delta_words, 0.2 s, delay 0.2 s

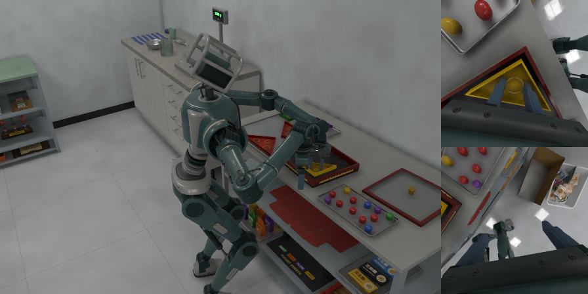R 265 901 1239, 0 100 -1, -12 -1 -99, 110. L 395 1051 1517, 0 100 0, -96 0 30, 36. Base. Camera 1118, -2 52 85, 100 5 0

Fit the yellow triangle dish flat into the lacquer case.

R right 0 L left 2 down 2 near 3 tipaway 0 close 6 B500500500
